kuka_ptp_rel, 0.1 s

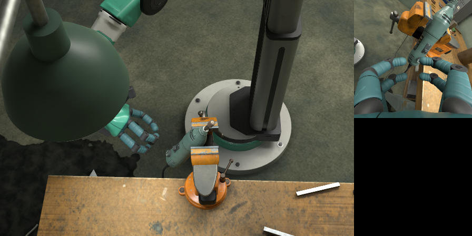R joints -51 95 23 49 92 -76, 276 572 59, -80 21 -56, -15 83 53, 24, tips 18 -20 131, 18 20 131, -18 20 131, -18 -20 131. Torso joints 942. Camera 154 1187 1180, 5 -52 -85, -100 -4 -3

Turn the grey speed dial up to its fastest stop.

PTP_REL {A1 0.00, A2 0.30, A3 -0.66, A4 0.02, A5 0.25, A6 0.28}
GRIP(23.9)
